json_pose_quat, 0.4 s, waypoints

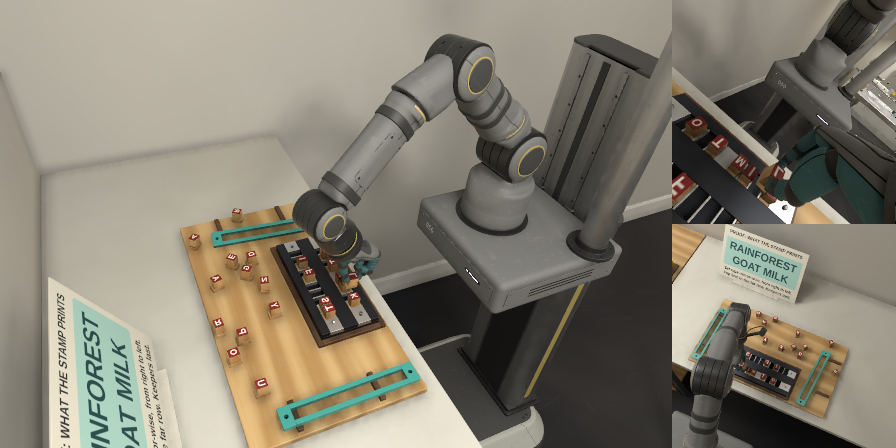R 409 60 86, 10 -14 -99, -100 -1 -10, 6, tips 13 26 104, 14 52 105, 6 38 53. Base. Camera 732 646 754, -34 -70 -63, -92 40 5
{"arm": {"position": [0.409, 0.060, 0.086], "rotation": [0.014, 0.705, -0.704, 0.084], "gripper": 0.006, "thumb": [0.013, 0.026, 0.104], "index": [0.014, 0.052, 0.105], "middle": [0.006, 0.038, 0.053]}, "base": [0.000, 0.000, 0.000]}

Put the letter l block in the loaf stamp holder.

{"arm": {"position": [0.409, 0.061, 0.071], "rotation": [0.019, 0.700, -0.710, 0.073], "gripper": 0.000, "thumb": [0.014, 0.038, 0.101], "index": [0.015, 0.040, 0.101]}}
